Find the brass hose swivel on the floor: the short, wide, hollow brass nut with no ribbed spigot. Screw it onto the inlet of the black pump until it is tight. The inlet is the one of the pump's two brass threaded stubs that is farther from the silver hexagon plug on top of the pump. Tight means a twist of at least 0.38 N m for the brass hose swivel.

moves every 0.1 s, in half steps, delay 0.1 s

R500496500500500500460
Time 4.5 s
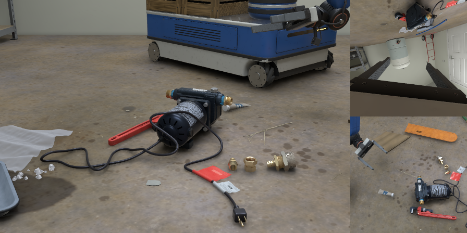C520 R572553623405507470526465410128

R498500491496502498460
R496508477489504494460
R492516460481506490500
R491524444473508487500
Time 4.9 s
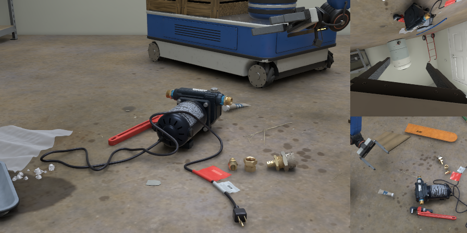C520 R570555618404508472522457412111

R490528437469510482460
R489526435469510482460
R489524435469510482473
R490526437469510482500
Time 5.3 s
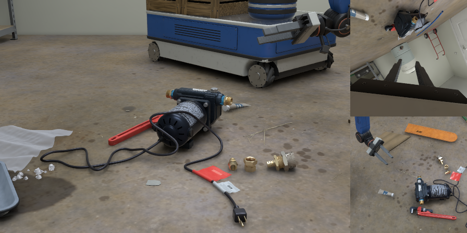C520 R568562604404514478508436424044

R492524438469510482500
R490524440467510483500
R490524440467510483500
R492524438469510482500
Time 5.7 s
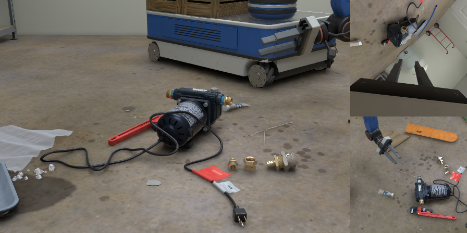C520 R566568590404520482494419442044

R493522440469510482500
R491522441469508482500
R491524441469508482500
R491522441469510482500
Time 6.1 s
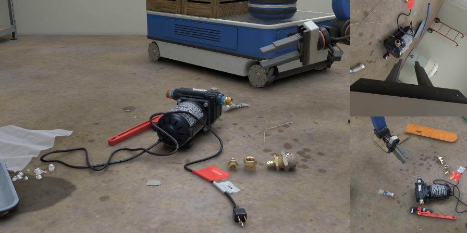C520 R564574577406528483479409464044

R493522440469510482500
R493522440469510482500
R493522443467510483500
R493522443467510483500
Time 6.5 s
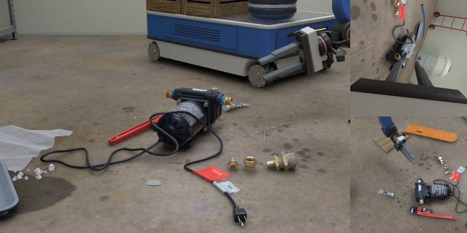C520 R562579564408536484466407488044

R493522443467510481500
R493520443469510482500
R493520443469510482500
R494522444469510482500
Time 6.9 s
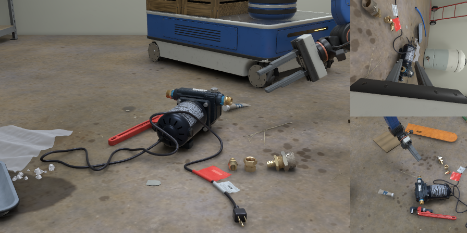C520 R560585551412543482454412514044

R493522446467508483500
R493522446467508483500
R493520446469510482500
R493520446469510482500
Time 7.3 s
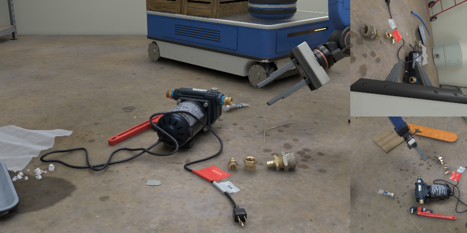C520 R558591539416549478446424538044

R492522448467510483500
R492522448466510482500
R492520448467510481500
R492520451469510482500
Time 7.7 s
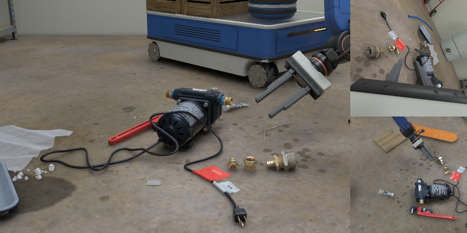C520 R556597528420553472442444559044

R493522453467510483500
R493520453467508483500
R492520454469508482500
R490522458469510482500
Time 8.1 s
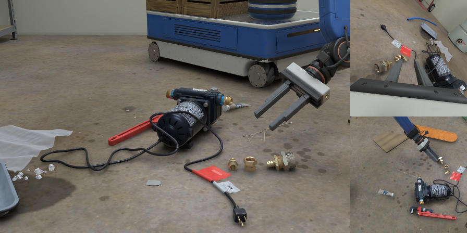C520 R554602518424555465442467574044

R490522461467510483500
R491524465467510483500
R491522474471508485500
R491516481477506488500
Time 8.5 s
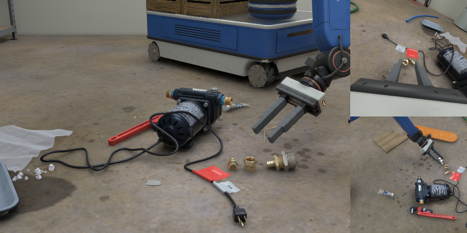C520 R552608510427555459446492584044

R495510491485504492500
hold
hold
R500494500
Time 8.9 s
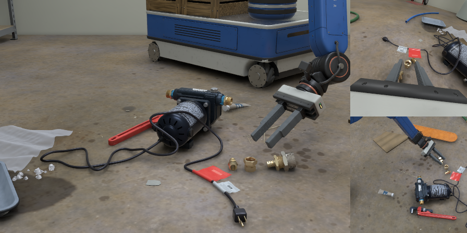C520 R551610509429555456447499585044

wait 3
R500492500
R500490500
hold
hold
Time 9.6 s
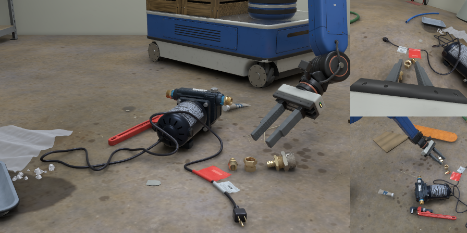C520 R551610509429555456447499585044

R486514493500506500496
R473532484500514500500
R470544484500514500500
R474540485497512500500
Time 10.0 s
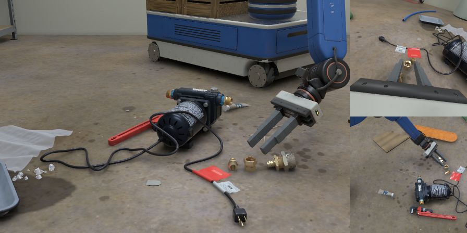C520 R547616506426555462454499589040

R480534489
R485526492
R490516495
R495510497
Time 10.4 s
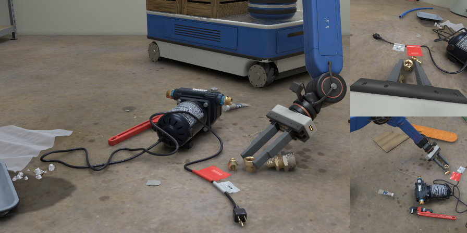C520 R543623505425555464457500590040

R496502498500500500500
hold
hold
R500496500500500500460
hold
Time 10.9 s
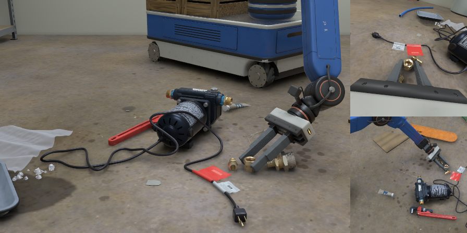C520 R543624504425555464457500590040

hold
hold
hold
hold
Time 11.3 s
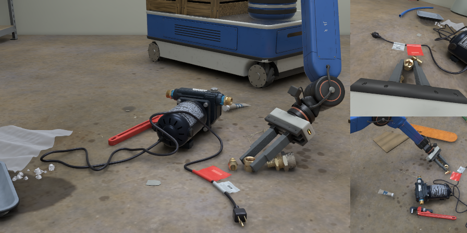C520 R543624504424555464457500590030

hold
hold
R501474502
R501450504
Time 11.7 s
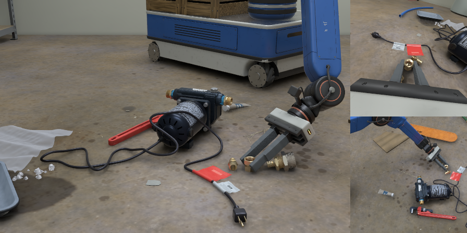C520 R543623505424555464457500590030

R501420510503500500500
R496402520
R488394529508496503500
R483402536515492505500
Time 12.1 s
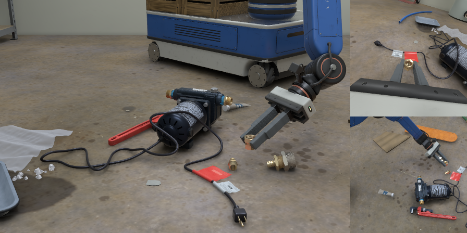C520 R542605508425555464455497589030

R488438523511494504500
R495474510
hold
R500494500
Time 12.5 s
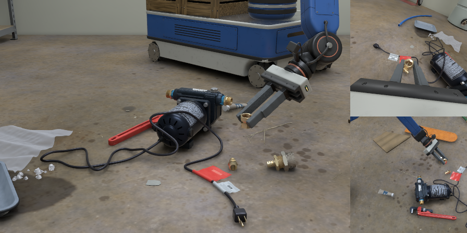C520 R540598512425556465453491588030

R498490504501498502500
R486460523511492506500
R473428545521484509500
R466416559526480512500
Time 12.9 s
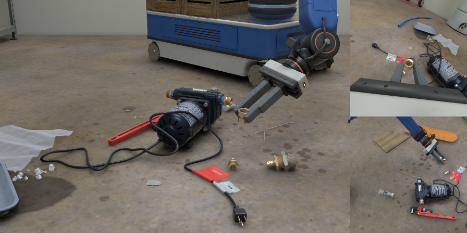C520 R537590516425556464448483583030

R461424565529480512500
R455436568530482513500
R455442568529482515500
R454452569529480515500
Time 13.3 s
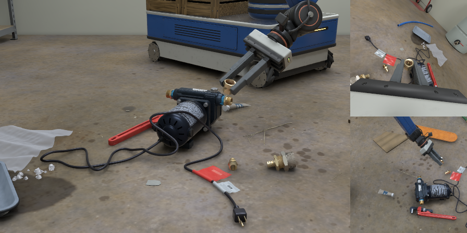C520 R529577531425556465438461568030

R454456569529480512500
R454462569529482512500
R454468569529482515500
R453476568529480515500
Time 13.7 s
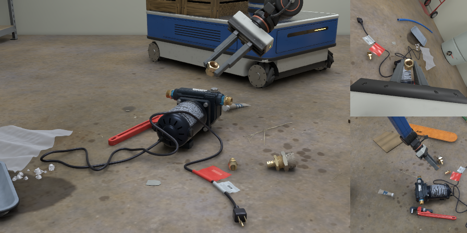C520 R519570546425557466434442548030

R453480568529480512500
R453484568529482512500
R454488566527482513500
R454494566530482513500
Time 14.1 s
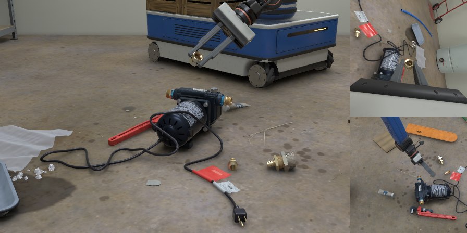C520 R509567560425557467435428523030

R454500566530480513500
R454504563529480512500
R455508561529482512500
R456516559529482512500
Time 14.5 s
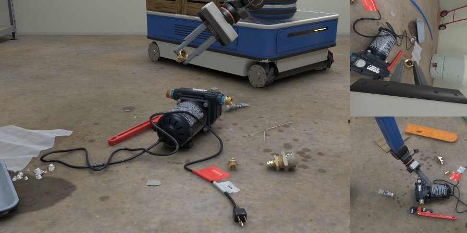C520 R499569574425558469440420496030

R458522558529482512500
R461530555529480512500
R464536550529480512500
R467546544529480512500
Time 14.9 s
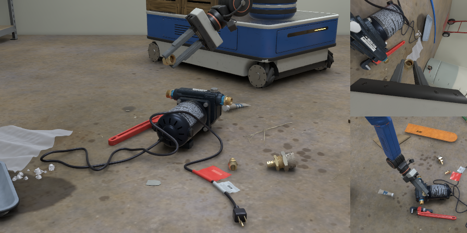C520 R490576586424558470450419470030

R470556539528480510500
R477566531528478510500
R483574523526478509500
R491572511522482507500
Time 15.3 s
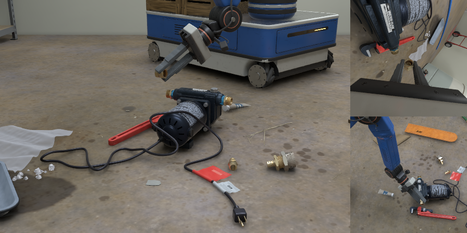C520 R485591593424559471463425446030

R494562502515486505500
R499544498508490503500
R502528499504494502500
hold
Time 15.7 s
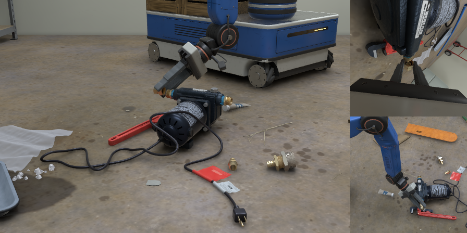C520 R484602593425559470469429437030

R502498499
hold
R500496500
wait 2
R504496499
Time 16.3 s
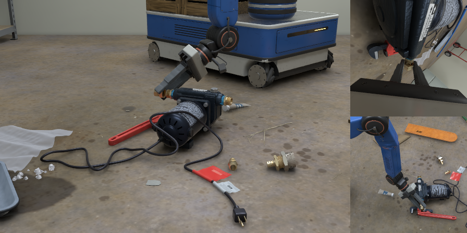C520 R485603593425559470469429437030

R507496496
R510496496
R510496496
R507496496500498500500
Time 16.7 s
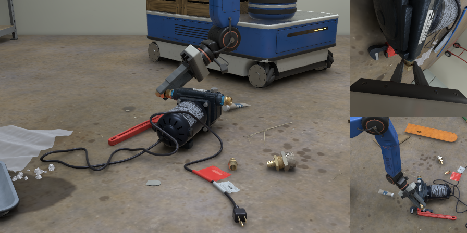C520 R486603592425559470469429437030

R506496498
R506494498500500500500
R505494496503500500500
R503496500513500494500
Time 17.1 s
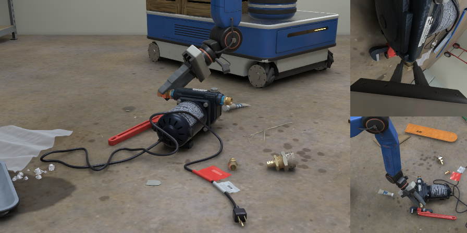C520 R487603591425560470470430435030

R503496500525500489500
R503496500531500487500
R503496500532500485500
R503496500532500485500
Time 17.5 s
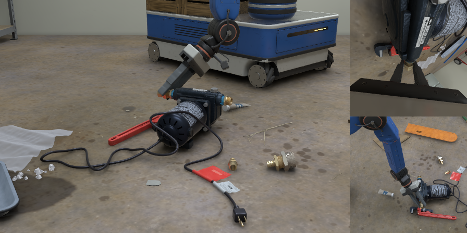C520 R488603592432572486463449422030

R501496502529500485500
R501496502529500485500
R501496502531500487500
R500494500531500487500
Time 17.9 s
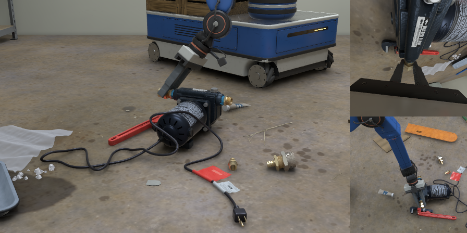C520 R488604592441581505458475413030

R500494500529500485500
R500494500528498486500
R500494500529498488500
R500494500531500487500
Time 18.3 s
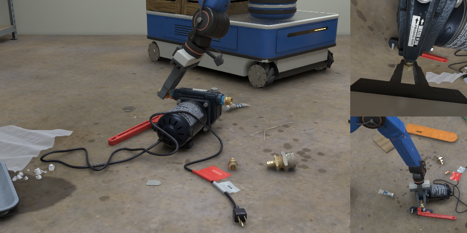C520 R488604593451584524457501410030

R500494500531500487500
R497494500531498487500
R497494500531498487500
R497494500531500487500
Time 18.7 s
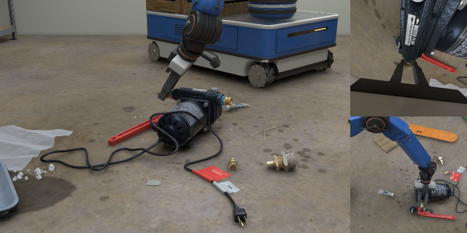C520 R489604593461580545458528413030

R497494500528498486500
R493494501518498493500
R490494501
R489494502
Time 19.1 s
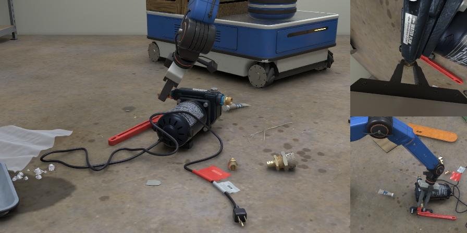C520 R489604594466576556461543418030

hold
hold
R494494500
R496494498498500501518
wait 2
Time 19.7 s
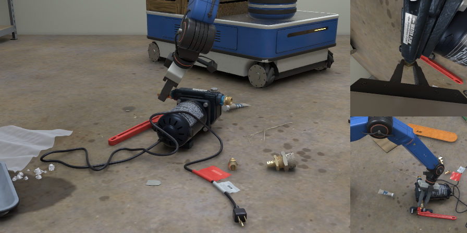C520 R489604594467576556461542418030

hold
hold
hold
hold
R503496500496502493500
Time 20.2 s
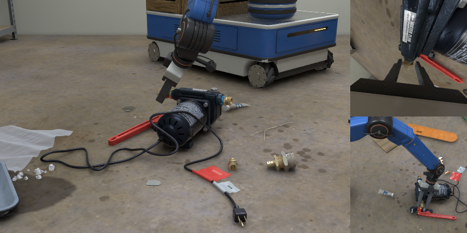C520 R488604593466576555461542418048

R504496499494508484500
R502494499490512477500
R503494497485514471500
R502492499484516469500
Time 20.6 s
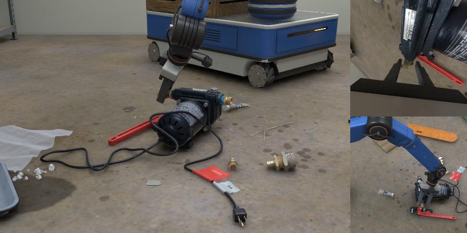C520 R489604593480583553461543418048

R503492497485518468500
R502494499485518468500
R502494499485516468500
R502494499485516468500
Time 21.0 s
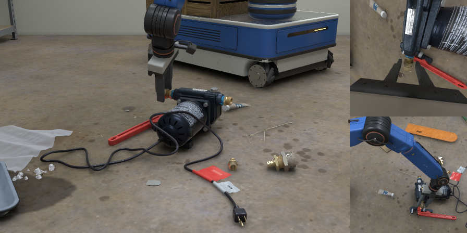C520 R489603593506590544461542418048

R503494500485516468500
R500494500484516469500
R500494500484518469500
R500494500485518468500
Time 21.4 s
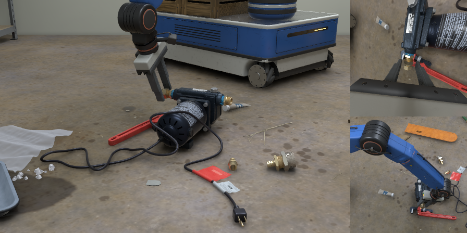C520 R490603592531590531461542418048

R502494499485516468500
R503496500485516468500
R501494502485516468500
R501496502485516468500
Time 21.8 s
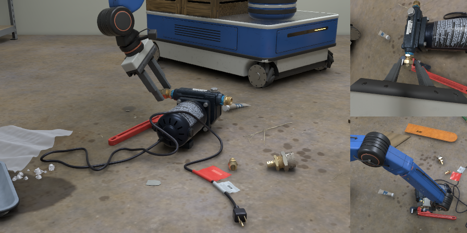C520 R490602592554582517461542418048

R502496499485518468500
R501496502485518468500
R501496502485516468500
R503496500487516469500
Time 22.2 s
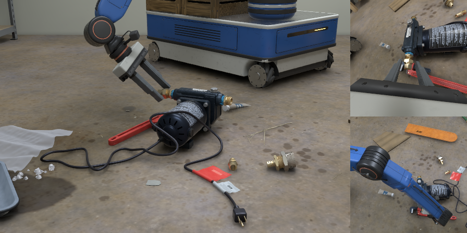C520 R490602592573569501461542418048

R503496500487516469500
R504496499485516468500
R503496500485518468500
R503496497485518468500
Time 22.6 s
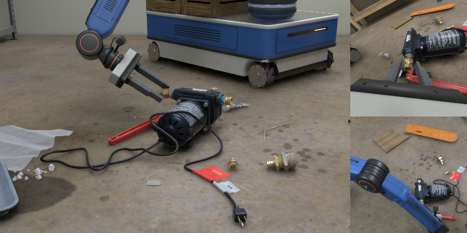C520 R490602592586550485461543418048

R502496499485516468497
R504496499485516468497
R504494499485518468500
R504494499485518468500
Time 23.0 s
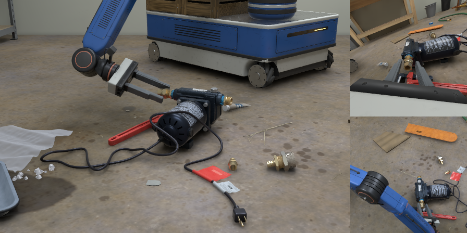C520 R491602591592527470461543418045

R503494497484516469500
R504496499486514472500
R504496499490512479500
R502494499495506488500
